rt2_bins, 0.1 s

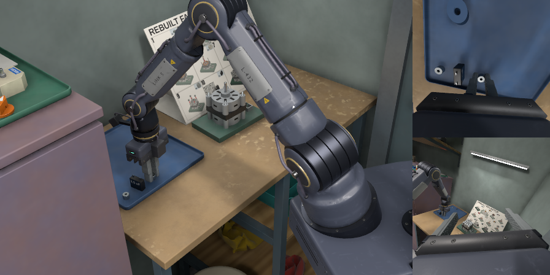R 349 -120 489, 55 83 -7, 78 -48 39, 110. L 381 503 18, 0 0 -100, 68 -73 0, 16. Base. Camera -668 588 857, 80 -18 -58, -25 -97 -5

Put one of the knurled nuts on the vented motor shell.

0 128 128 128 128 128 128 0 130 126 136 131 124 130 235 128 128 128
